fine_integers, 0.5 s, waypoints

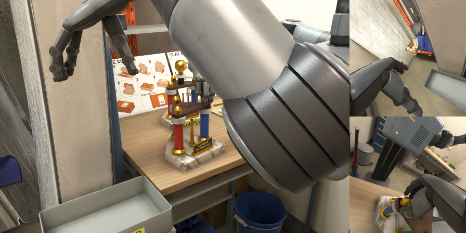R 473 -24 199, 0 2 -100, -87 49 1, 32, tips 17 22 124, 26 71 125, 6 71 125, -13 40 66. L 291 441 408, 0 -1 -100, -64 -77 1, 96, tips 17 13 122, 29 -106 123, 6 -107 125, -18 -107 121. Base. Camera -162 645 509, 71 -59 -38, -65 -76 -3
47291,-2406,19880,-15872,26956,271,3219,1658,2229,12401,2572,7125,12524,560,7072,12470,-1311,4024,6630,29134,44089,40807,29472,-10637,115,9600,1686,1266,12195,2906,-10599,12348,560,-10692,12459,-1799,-10701,12100,0,0,0

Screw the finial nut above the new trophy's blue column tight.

47363,-2503,19821,-20023,24174,82,3227,1659,2240,12402,2621,7184,12520,560,7077,12467,-1330,4020,6603,29106,44101,40789,29465,-10635,113,9600,1684,1264,12196,2906,-10598,12349,560,-10691,12459,-1799,-10702,12099,-1,0,-3
